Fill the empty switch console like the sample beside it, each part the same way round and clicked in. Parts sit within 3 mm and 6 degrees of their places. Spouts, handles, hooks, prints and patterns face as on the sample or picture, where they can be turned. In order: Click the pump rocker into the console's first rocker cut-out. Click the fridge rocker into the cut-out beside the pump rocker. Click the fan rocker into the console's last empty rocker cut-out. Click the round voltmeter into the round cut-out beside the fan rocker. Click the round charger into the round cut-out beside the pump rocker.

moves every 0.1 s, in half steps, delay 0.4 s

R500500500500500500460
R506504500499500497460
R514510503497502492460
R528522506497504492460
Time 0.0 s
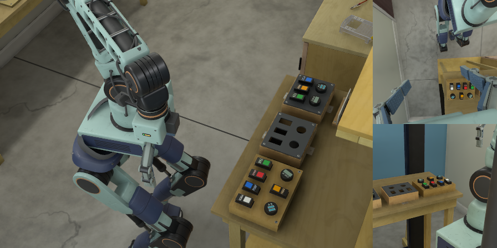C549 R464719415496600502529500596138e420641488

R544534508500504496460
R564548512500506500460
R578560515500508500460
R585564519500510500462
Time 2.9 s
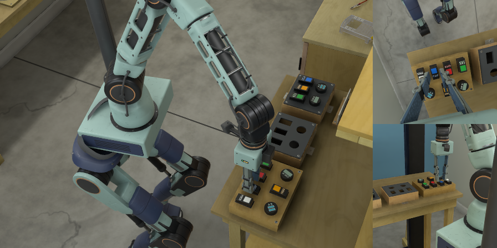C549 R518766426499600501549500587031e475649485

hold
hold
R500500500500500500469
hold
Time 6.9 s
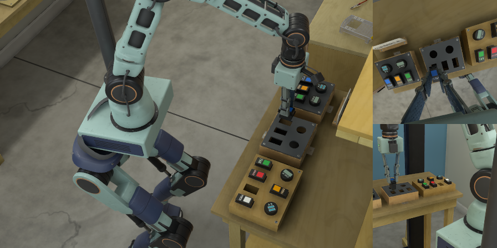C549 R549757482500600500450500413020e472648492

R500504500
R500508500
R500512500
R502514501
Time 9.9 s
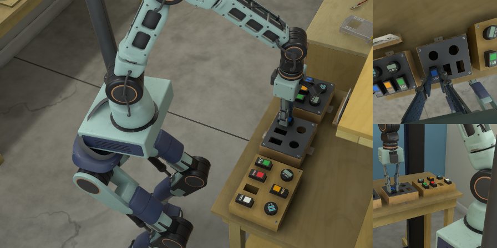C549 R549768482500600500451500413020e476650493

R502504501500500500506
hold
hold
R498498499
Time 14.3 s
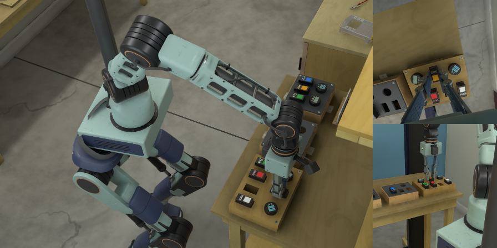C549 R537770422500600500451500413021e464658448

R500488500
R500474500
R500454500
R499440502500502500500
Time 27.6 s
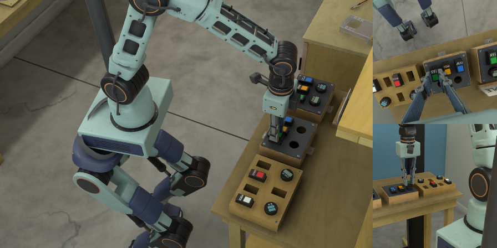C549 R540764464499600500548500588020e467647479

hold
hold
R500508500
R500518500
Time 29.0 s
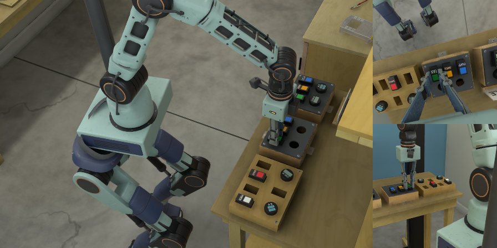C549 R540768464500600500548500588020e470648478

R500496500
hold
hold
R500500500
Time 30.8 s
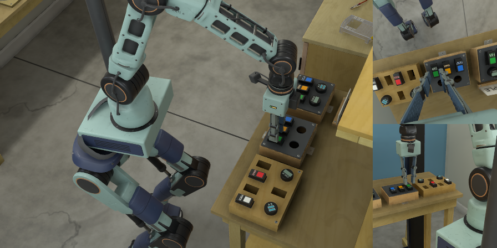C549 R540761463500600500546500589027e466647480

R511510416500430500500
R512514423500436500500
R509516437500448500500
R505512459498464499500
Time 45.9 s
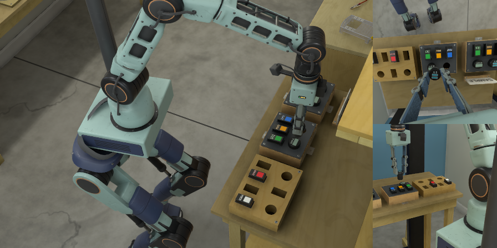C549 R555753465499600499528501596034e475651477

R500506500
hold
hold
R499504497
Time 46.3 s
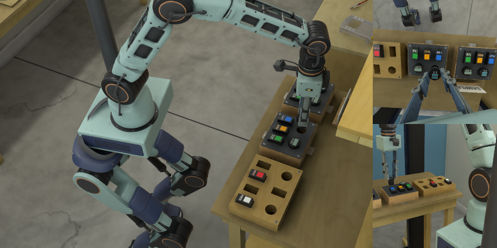C549 R559757473500600500517500598034e479653478

R499510497
R500514500
R500514500
R500514500
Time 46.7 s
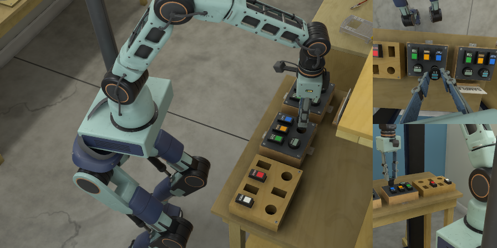C549 R560758473500600500517500599034e479653478

R500516500
R500520500
R500522500
R500520500
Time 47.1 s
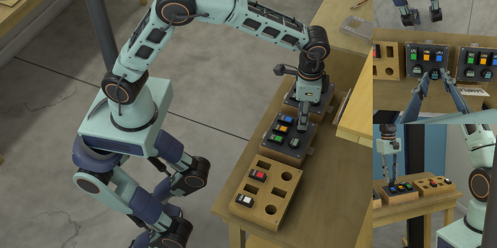C549 R559761473499600500517500599034e480654478

R500516500
R500510500
hold
hold
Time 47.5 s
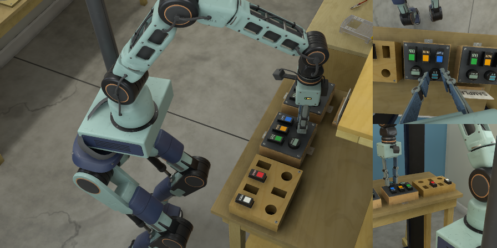C549 R559766473500600500517500599034e482655477

hold
R500508500
R500518500
R500524500
R500532500
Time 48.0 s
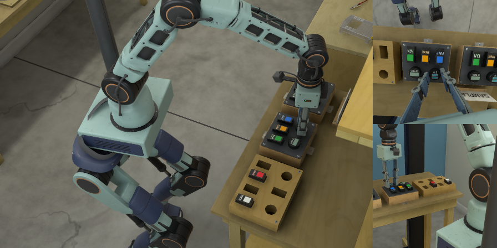C549 R559767473499600500517500599034e483655477

R500536500
R500538500
hold
hold
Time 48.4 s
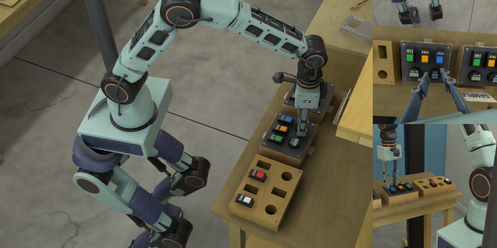C549 R559768473500600500517500599034e483656477

R500518500
R500502500
R500496500
R500494500
R500496500
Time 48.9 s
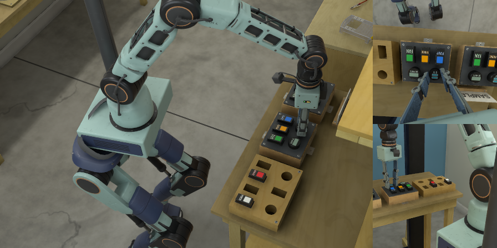C549 R559768473500600500517500599034e484656477

hold
hold
R500500500
R500502500500500500510
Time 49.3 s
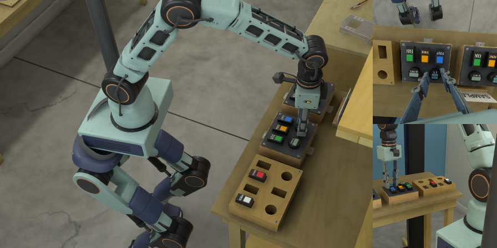C549 R559768473500600500517500599034e483656477

R500504500500500500508
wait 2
R498498499
R500486500
R500470500
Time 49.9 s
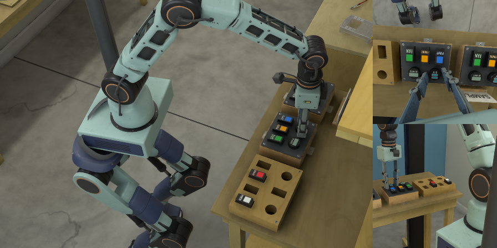C549 R560769473500600500517500599042e483656477

R500450500
R498436499
R491430501
R486428503500498500540
R479434505500498500540
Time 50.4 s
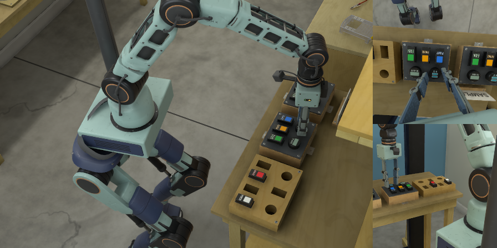C549 R559766473500600500517500598042e482655478

R474444505500500500540
R480462503499500502540
R487480501501500503540
R494492500502500501540
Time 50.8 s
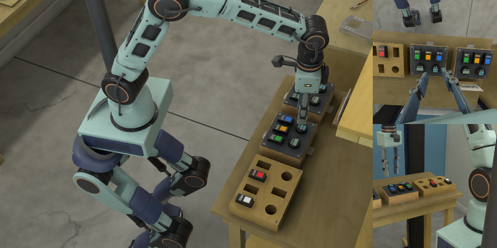C549 R558751473500600500517500599045e475651480

R497498501500500500540
R500502500500500500527
R500502500
hold
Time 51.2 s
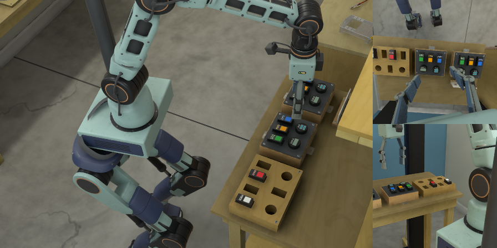C549 R554742474500600500517500599097e470648482

hold
hold
hold
hold
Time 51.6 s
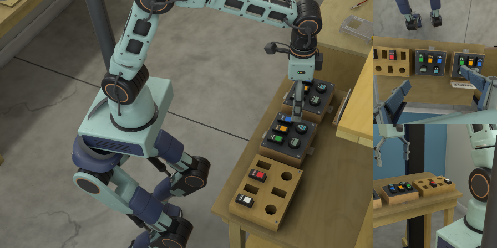C549 R553742474500600500517500599138e469647482

hold
hold
hold
hold
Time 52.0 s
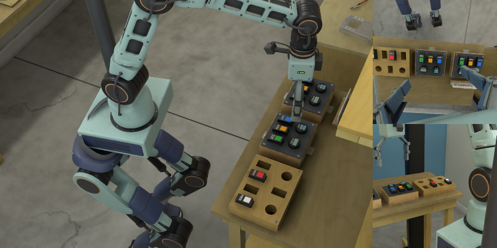C549 R553742474500600500517500599138e469647482

hold
hold
hold
hold
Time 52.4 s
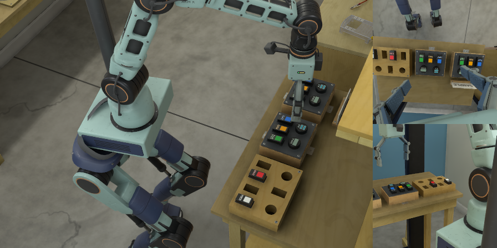C549 R553742474500600500517500599138e469647482

done
